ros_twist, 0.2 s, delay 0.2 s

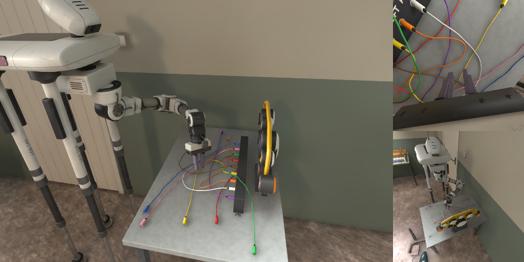R 648 -23 829, 8 -24 -97, -69 -71 12, 22. Base. Camera 843 -855 1517, -20 84 -50, 98 22 -3

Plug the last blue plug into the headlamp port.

twist: {linear: {x: -0.127, y: -0.155, z: -0.013}, angular: {x: -0.18, y: -0.13, z: -0.65}}
gripper: {position: 0.022}
cmd_vel: {linear: {x: 0.000, y: 0.000}, angular: {z: 0.00}}
